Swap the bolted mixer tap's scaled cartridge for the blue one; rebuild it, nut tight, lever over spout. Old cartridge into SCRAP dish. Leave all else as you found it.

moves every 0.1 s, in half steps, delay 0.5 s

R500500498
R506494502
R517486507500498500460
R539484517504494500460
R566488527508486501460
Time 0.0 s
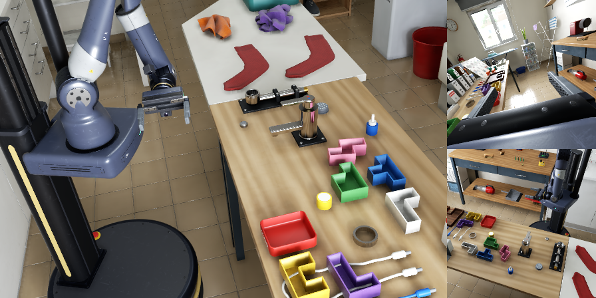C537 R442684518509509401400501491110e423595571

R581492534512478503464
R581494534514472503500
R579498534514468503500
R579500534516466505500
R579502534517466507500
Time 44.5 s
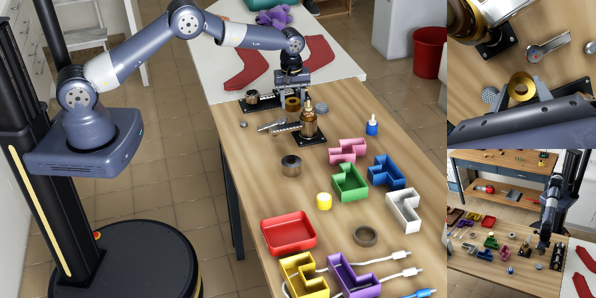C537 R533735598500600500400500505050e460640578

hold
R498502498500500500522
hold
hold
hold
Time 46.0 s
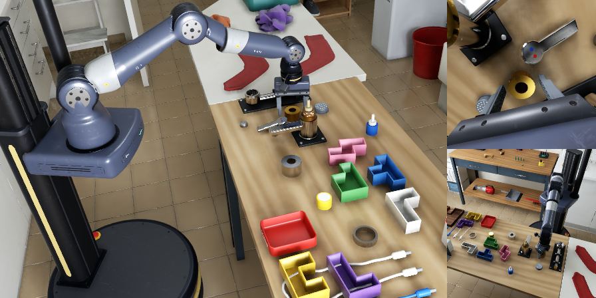C537 R533738598500600499400500508072e460640579

R508462477484462475500
R508464475482462477500
R508466471480462477500
R508468469480464477500
R508468469478464480500
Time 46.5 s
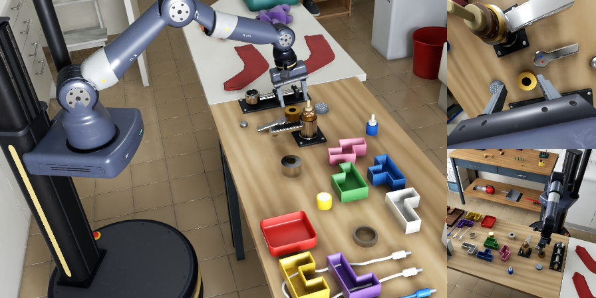C537 R536725594519598494404517477059e452626578

R509468467474466480500
R509470465472466480500
R509472465472468480500
R509474463470468480500
R509478461468470480500
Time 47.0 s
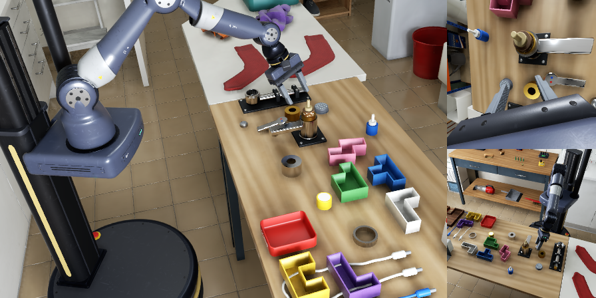C537 R538717587542590488423528442058e446615575

R511480459468472480500
R511484459466472481500
R509494461467474483500
R509510463471480486500
R506526473479486490500
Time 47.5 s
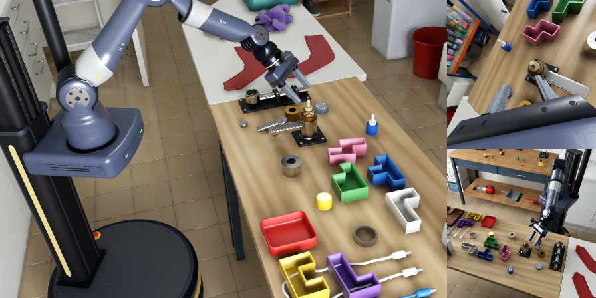C537 R541710578562576481450520415058e441610573

R503540488490492495500
R500538496
R500526498
R498514498
hold
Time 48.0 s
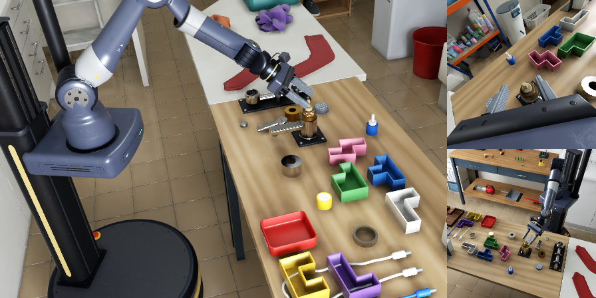C537 R544711568576561478471501404058e444612570

hold
hold
hold
hold
R500498498500500500460
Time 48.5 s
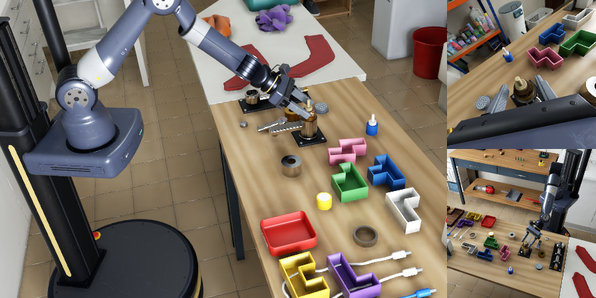C537 R544718568577560478472500404058e447616570

R500500498500500500460
R500500498500500500460
R498498500500500500460
R498498500500500500464
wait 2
R496496498
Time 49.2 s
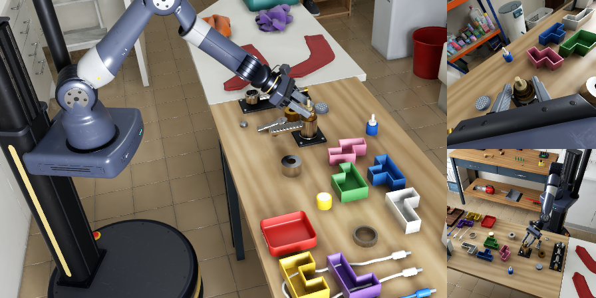C537 R545718568577560478472500404036e447616570

R496486498
R496472498
R496454498
R496444496
R490442479500502496500
R484460455500504498500
R482484425500510500500
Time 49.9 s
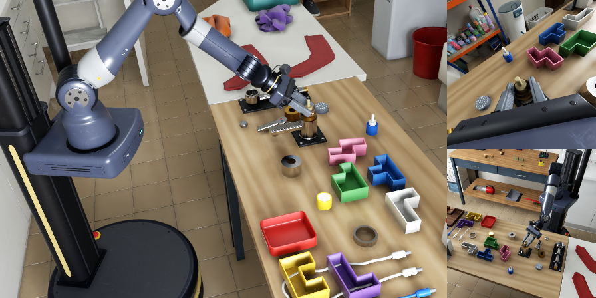C537 R545717568576561478472500404034e446615570

R476492404500516500500
R472494392500520500500
R471494388500524500500
R471502388500524500500
R471504388500524500500
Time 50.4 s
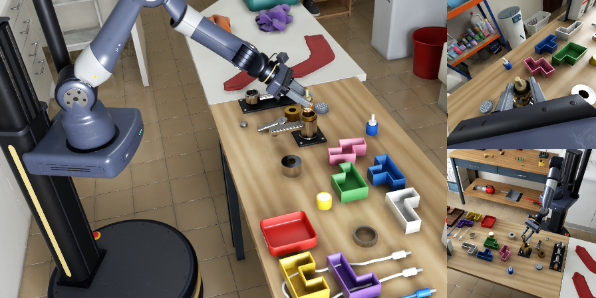C537 R542706559576560475469500405034e440608565

R469506388500526500500
R469508390500526500500
R470510392498524500500
R469512390498524500500
R469514390500524500500
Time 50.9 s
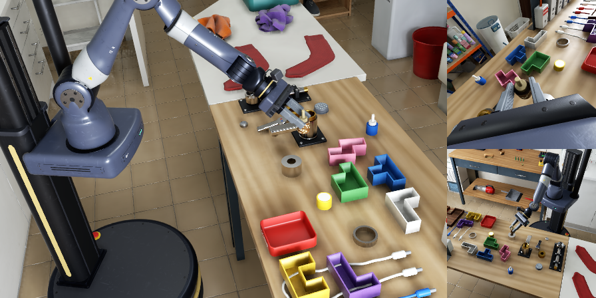C537 R534706526568560458448500415034e439606554

R470516392500524500500
R470518392500524500500
R470522394500526500500
R470524398500524500500
R472530402500520500500
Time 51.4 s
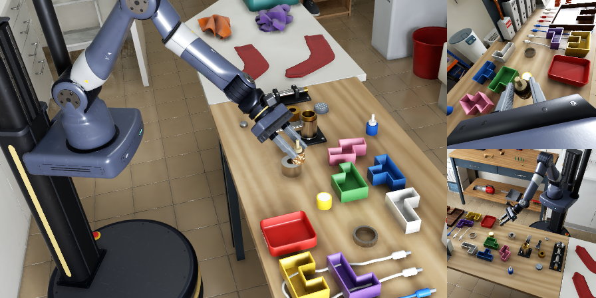C537 R527709499558560445432500427034e440608543

R478532417498514500500
R481532437498510500500
R489526465
R495520484
R496512496
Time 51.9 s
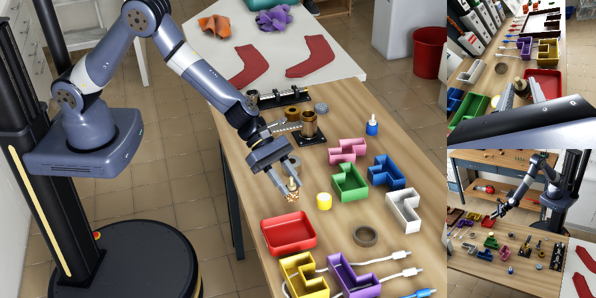C537 R520716471545561434417500444034e443615530

hold
R498498500
hold
hold
hold
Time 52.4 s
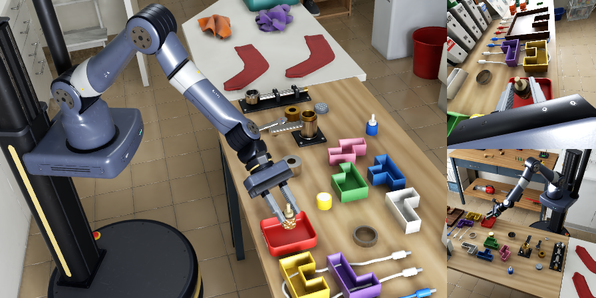C537 R517723462542560432415499447034e445621524

hold
hold
R498498502
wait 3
R496512504
R494530506
R496542504
R496544502
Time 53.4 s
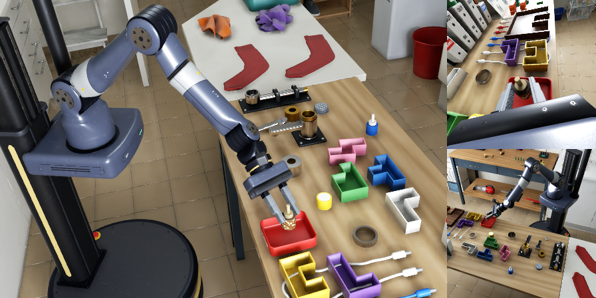C537 R517724462542560432415499447034e445621524

R498534502
R498522502
R498510500
hold
hold
R498500500500500500515
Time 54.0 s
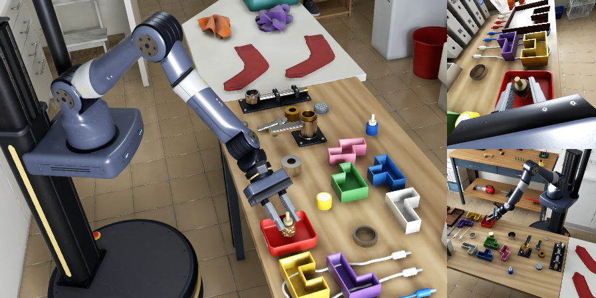C537 R517733463542560432415499447034e449627523

hold
hold
hold
R498490500
R498474500
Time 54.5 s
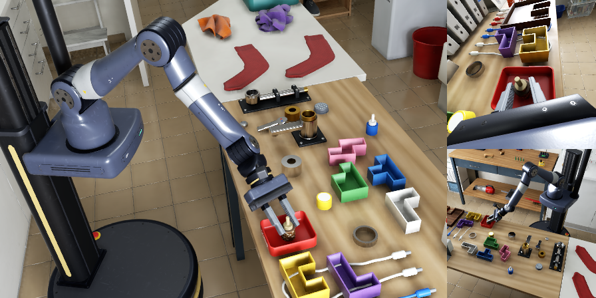C537 R517735463542560432415500447035e449628523

R500452504
R505432512500498500500
R518424531500494500484
R536428553500488500500
R552444570500482500500
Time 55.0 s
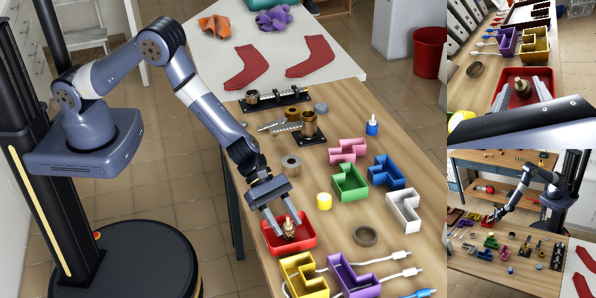C537 R517733463542560432415499447049e449627523

R558456580500478498500
R561468586500476500500
R565476587500476500500
R565484589502474500500
R563490589502474500500
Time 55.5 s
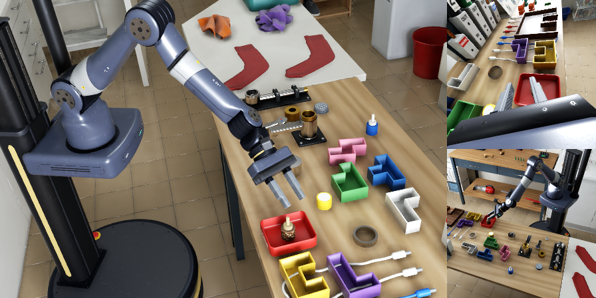C537 R525715473548560436420499440033e444616531

R563492589500476500500
R565496589500476498500
R563498589500474498500
R561500590500474500500
R563502589500474500500
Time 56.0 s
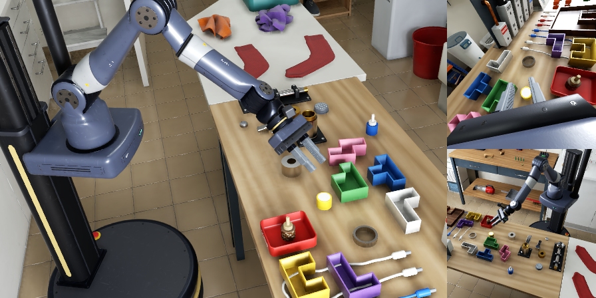C537 R544710500562560450438500422033e446615541

R563504589500474500500
R563506589500476500500
R563508591502476500500
R561512590502474498500
R561512588500474498500
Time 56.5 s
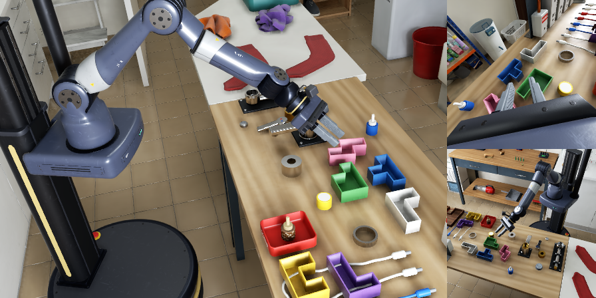C537 R560710522571560464456499410033e452621549

R561516588500476500500
R559518586500478500500
R552520578500482500500
R543520563500490500500
R530518544500494498500
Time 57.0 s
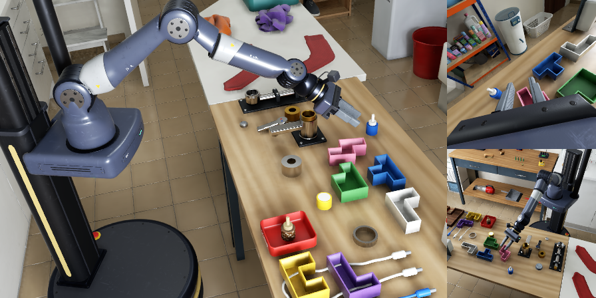C537 R578713547578560482477500403033e459633557

R516516525
R507510511
R500504504
hold
hold
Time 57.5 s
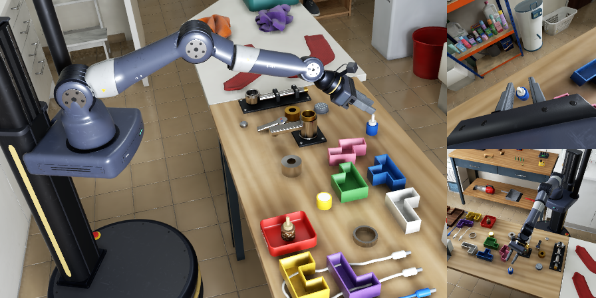C537 R592720566579560492491500400033e466652564

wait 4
R498498496
hold
hold
hold
R502508498
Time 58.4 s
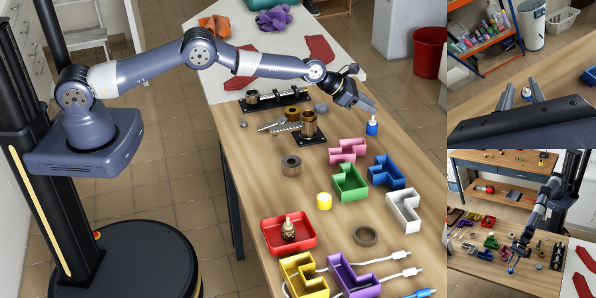C537 R592721567580560492491500400033e466655565

R506522496
R506532496
R502530498
R500524498
R498516498
R498508498
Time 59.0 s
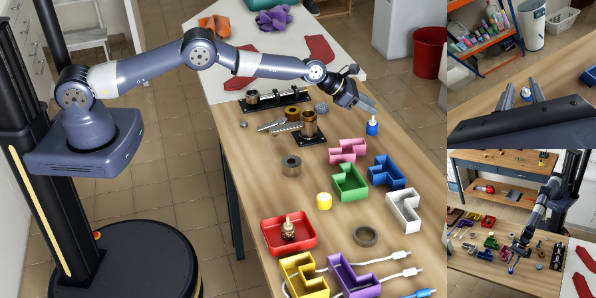C537 R593722567580560492491500400033e467658564

hold
R498498500
R496498500500500500468
hold
hold
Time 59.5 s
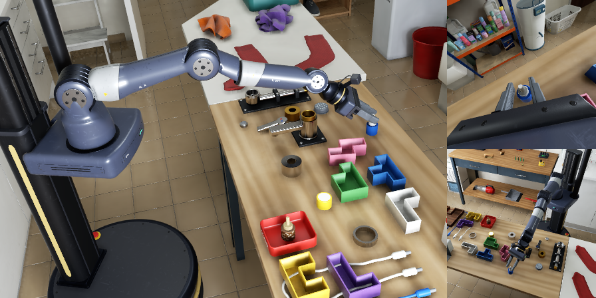C537 R594730566580560492491500400033e468664564

hold
hold
hold
R498496498
R498482498
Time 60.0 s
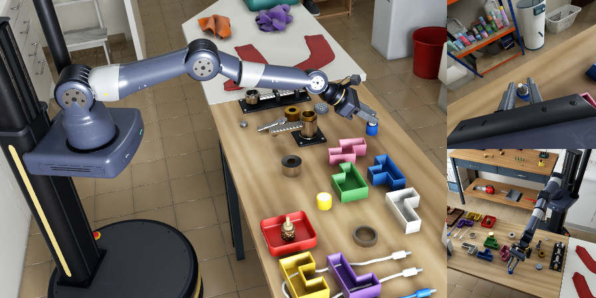C537 R594730567580560492491500400017e468663564

R496466498
R482444499502502500500
R464430499502506500500
R440424501500508500500
R424434500500510502500
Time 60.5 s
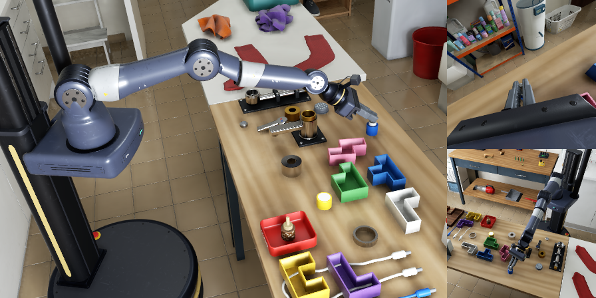C537 R594729566580560492491500400008e468663564

R414444501500512502500
R406452501500512502500
R402460502500510500500
R402468500500510500500
R404478499500512502500
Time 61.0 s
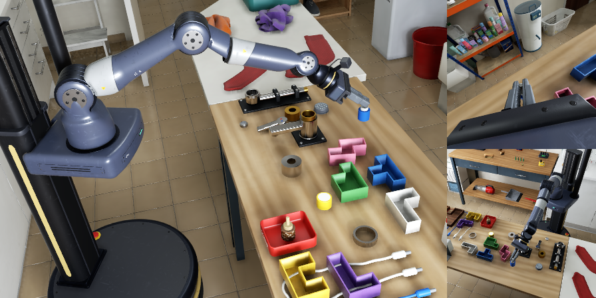C537 R583712567579560488485500401008e461637565

R410486501500510502500
R424498500500508500500
R444508500
R470516500
R488516499
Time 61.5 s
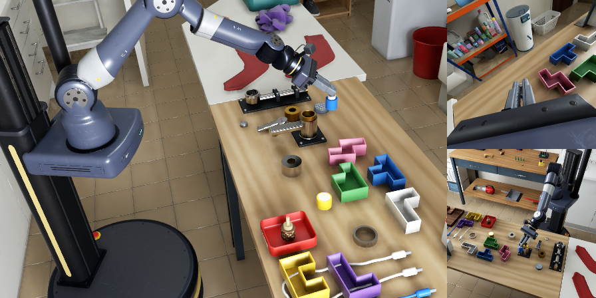C537 R555702568577561480475500403008e445613568

R496510498
hold
hold
hold
R498508498
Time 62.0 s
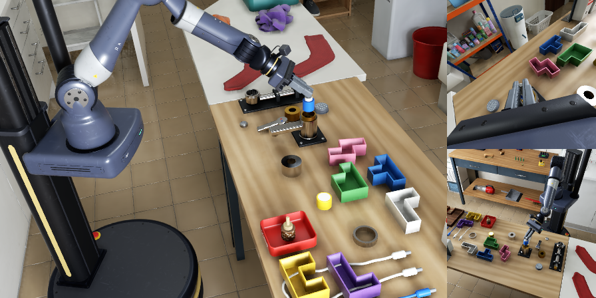C537 R545704568576561478472500404008e440608569

R498520498
R498524498
R498522498
R498524498
R498520498
R498508498
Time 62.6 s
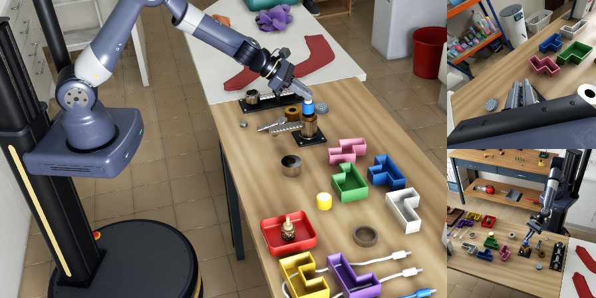C537 R545707568576561478472500404008e442609569

hold
hold
R498504498500500502524
hold
hold
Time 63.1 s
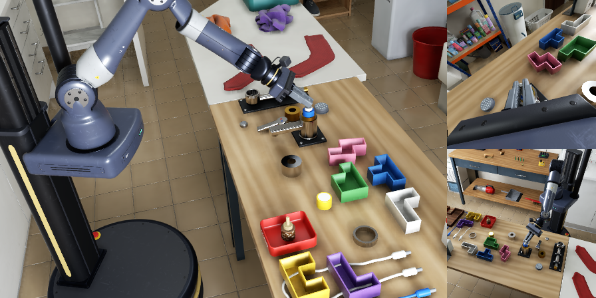C537 R545712568577560478472500404008e444612570

hold
hold
hold
R496488498
R496474498
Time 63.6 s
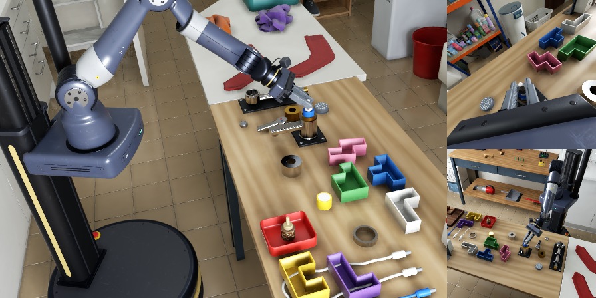C537 R545713568576561478472500404027e445613570

R496460502500502500540
R496450506504504502500
R493458517514510505500
R488478531525516510500
R487498539531522516500
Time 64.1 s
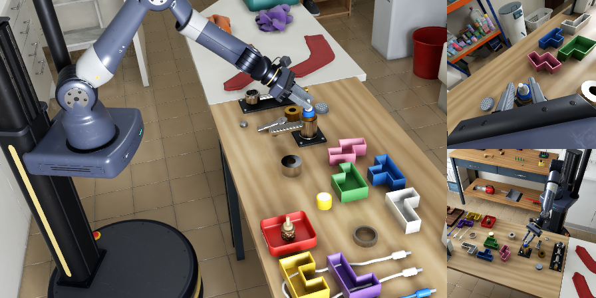C537 R545710568576561478472500404032e443611569

R487510541533528517500
R485520539536530519500
R485522537534530519500
R485524535532532520500
R485528533530534520500
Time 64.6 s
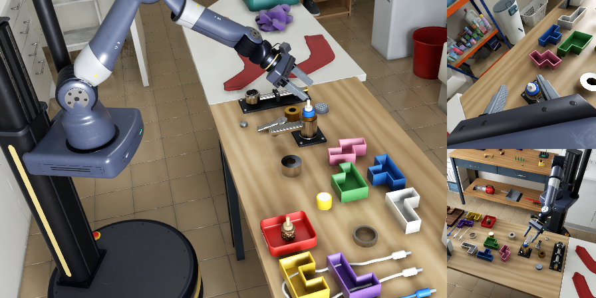C537 R543703575567571480458515411072e439607571

R486528531528536520500
R486530531526536520500
R486530529526536520500
R486532527524536520500
R488532525520538521500
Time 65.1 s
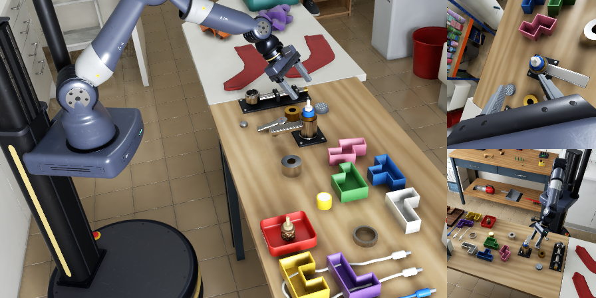C537 R540709584549586485432527432072e442611574

R488534523518538523500
R488534521518538523500
R487536517516538523500
R489538515512538523500
R491542513510536521500
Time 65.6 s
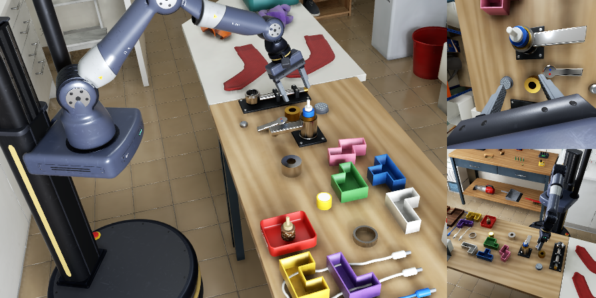C537 R537718592527596491409523466072e449620577

R493538509507528517500
R494530504505514510500
R496518500
R498506498500502500500
hold
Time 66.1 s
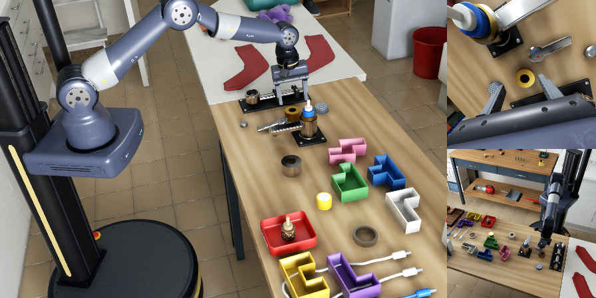C537 R534729598504600498400504502072e457634578

hold
hold
hold
R498508500
R498520500
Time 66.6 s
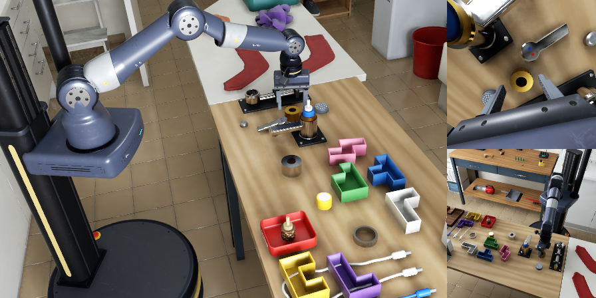C537 R533734598500600500400500510072e459638578

R498526500
R498526498
R498520498
R498514498
R498506498
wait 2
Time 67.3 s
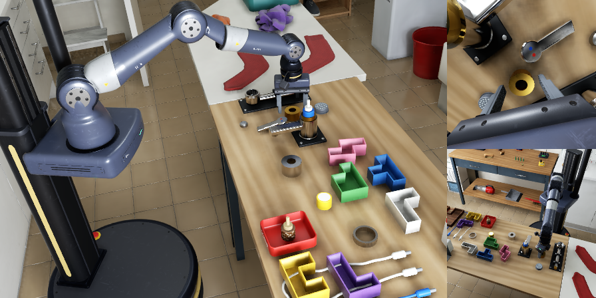C537 R533740598499600500400500510072e460642579

R498498498502498498460
R498498498502498498460
R498498500500500500460
R498498500500502500460
R498498500500500500460
R498498498500500500490
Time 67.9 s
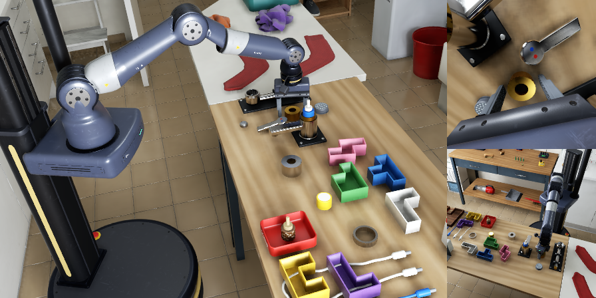C537 R533741598500600500400500509071e460642579

R498488498500500500490
R498472498500498500490
R500454496500492500500
R499442492500480500500
R501438488500470500500
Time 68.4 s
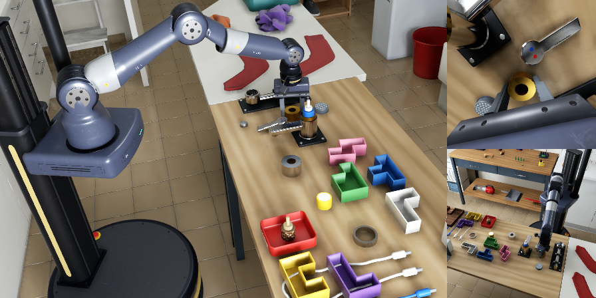C537 R533741598500600500400500509050e460642579

R503444484500466500500
R504450480500464500500
R504452480500462500500
R502454478500462500500
R504456476500462500500
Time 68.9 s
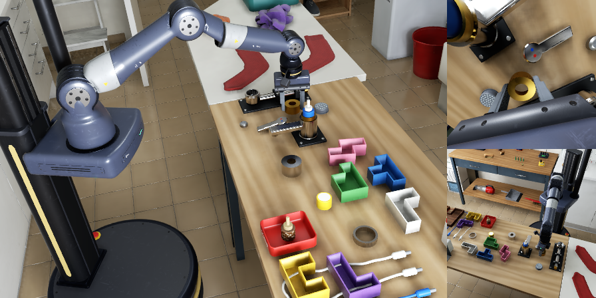C537 R534730597500600500400500495050e458636577

R506456471500462500500
R506458469500462500500
R508460469500462500500
R508462469500462500500
R507464465500462500500
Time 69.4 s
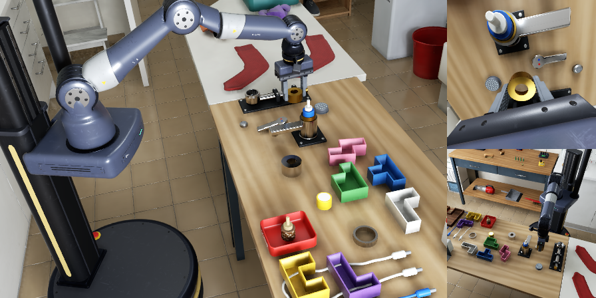C537 R535719592500600500406500465050e457631574

R507464463500462498500
R509468461500462500500
R511470459500462500500
R511478459500462500500
R511482455500462500500
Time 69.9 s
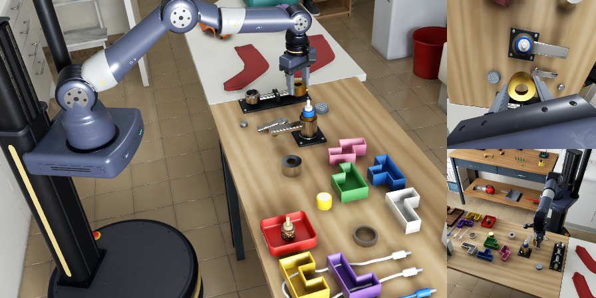C537 R538708584499600500425500434050e456629570

R509500461502464500500
R508522469502466498500
R505542482500472498500
R499548492498482500500
R498544498500490500500
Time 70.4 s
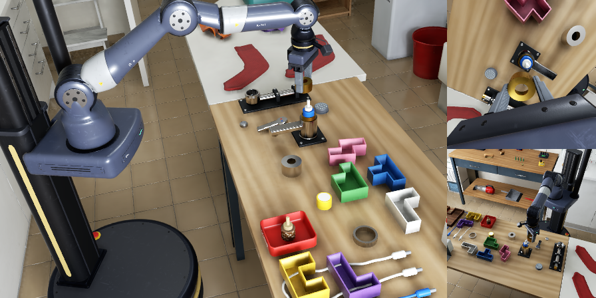C537 R541701574499600501454500411050e458630564

R498534500
R498520498
hold
hold
hold
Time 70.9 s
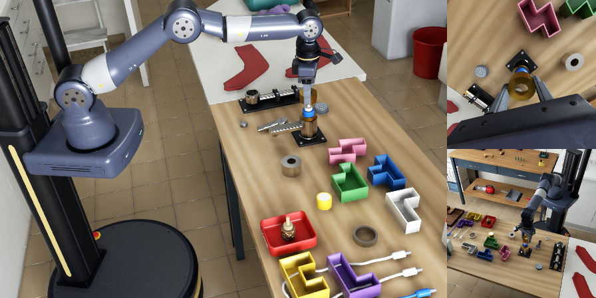C537 R543710568499600501477501403050e460634562

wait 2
R498506498
R498512498
R498516500
R500516500
R498516498
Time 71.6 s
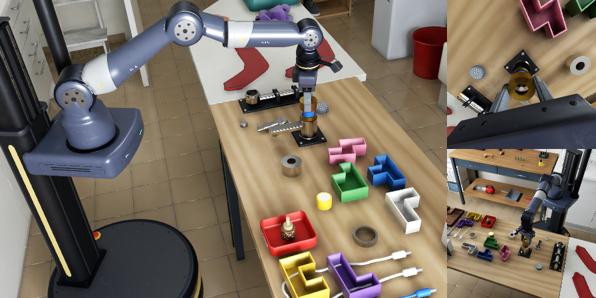C537 R543714568500600501478501402050e460635562

R498516498
R498514498
R498512500
R498506498
R498504498
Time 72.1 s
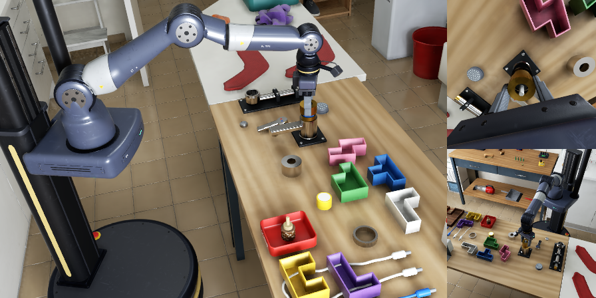C537 R543718568500600501478501402050e461637562

hold
R498504498500500500500
R498504498500506500500
R498504498500538500500
R498504498500574500500
R498504498500598500500
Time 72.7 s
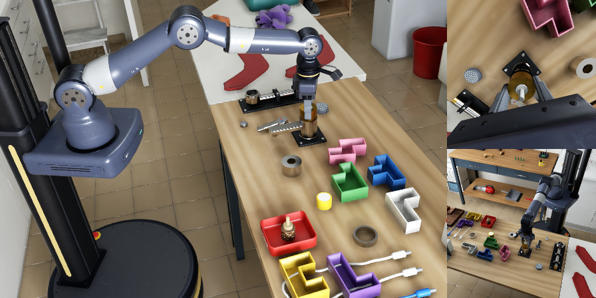C537 R543720569500600501478501403050e461638562

R498504498500608500500
R498504498502612500500
R496504498502614500500
R496504498502614500500
R496502498502612500500
R496502498502614500500
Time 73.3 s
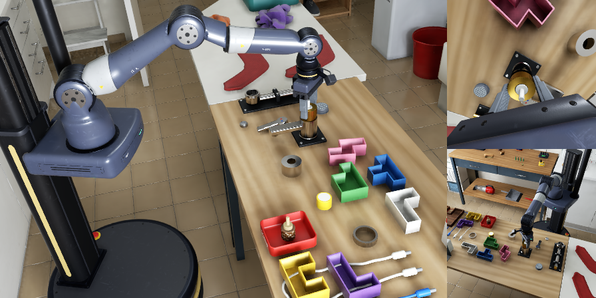C537 R543720568500600501429501430050e461637562

R496502498502614498500
R496502498502612498500
R496502498502612498500
R496502498500612498500
R496502498500612500500
